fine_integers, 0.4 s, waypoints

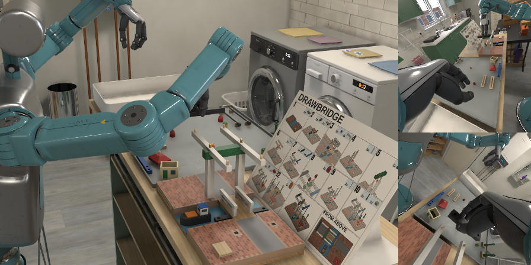R 567 -209 223, 0 3 -100, -3 100 3, 15, tips 15 31 124, 21 61 125, 4 61 125. L 506 276 292, -27 -26 -93, -71 71 0, 19, tips 15 -29 124, 22 -63 126, 4 -64 125. Base. Camera 117 -1331 673, 34 85 -39, 93 -37 1
56696,-20920,22283,-438,31377,499,1486,1523,3137,12398,2056,6124,12482,376,6122,12509,50594,27609,29182,10627,-25691,2044,1931,1514,-2921,12398,2173,-6347,12592,424,-6358,12524,0,0,0

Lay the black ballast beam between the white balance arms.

57068,-23176,20438,-607,31381,407,49,1680,4793,11864,2018,5081,12127,475,5575,12235,50606,27615,29194,10626,-25690,2041,1990,1497,-2924,12400,2171,-6351,12590,429,-6305,12528,0,2,1
